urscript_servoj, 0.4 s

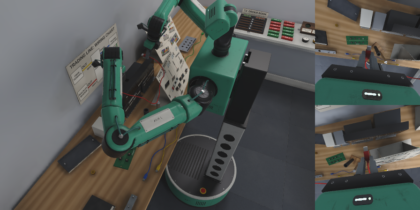R joints 115 21 -88 118 -79 90 -83, 443 -5 417, 26 0 -97, 1 -100 0, 14. L joints 106 65 -81 122 106 -104 60, 457 304 413, 6 -1 -100, 1 -100 1, 14. Torso joints 677. Base. Camera -60 938 1192, 28 -60 -75, -91 -42 -1
servoj([2.0143, 0.3725, -1.5386, 2.0676, -1.3791, 1.5715, -1.4472]) # right
rq_move(223) # right
servoj([1.8510, 1.1273, -1.4051, 2.1272, 1.8557, -1.8179, 1.0521]) # left
rq_move(223) # left
set_torso([0.677])
set_base([0.000, 0.000, 0.0000])

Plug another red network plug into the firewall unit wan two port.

servoj([1.9735, 0.3707, -1.5631, 1.9348, -1.4297, 1.5739, -1.5805]) # right
rq_move(255) # right
servoj([1.8135, 1.0455, -1.4157, 1.9711, 1.7890, -1.8135, 0.9679]) # left
rq_move(255) # left
set_base([0.000, 0.000, 0.0001])
